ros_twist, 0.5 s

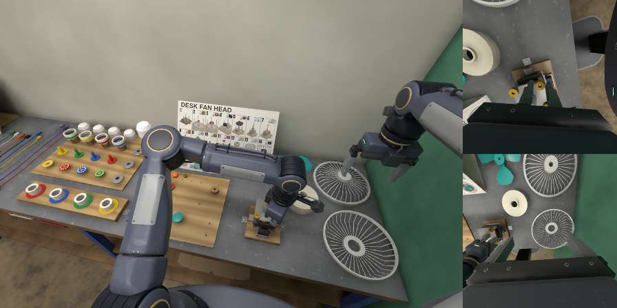R 465 -281 283, 0 0 -100, -1 -100 0, 110. L 380 -64 111, 0 0 -100, -92 39 0, 24. Base. Camera 53 15 711, 69 14 -71, 19 -98 0

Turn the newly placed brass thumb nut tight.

right_twist: {linear: {x: 0.000, y: 0.000, z: 0.000}, angular: {x: 0.00, y: 0.00, z: 0.00}}
right_gripper: {position: 0.110}
left_twist: {linear: {x: 0.000, y: 0.000, z: 0.001}, angular: {x: 0.00, y: 0.00, z: 1.97}}
left_gripper: {position: 0.024}
cmd_vel: {linear: {x: 0.000, y: 0.000}, angular: {z: 0.000}}
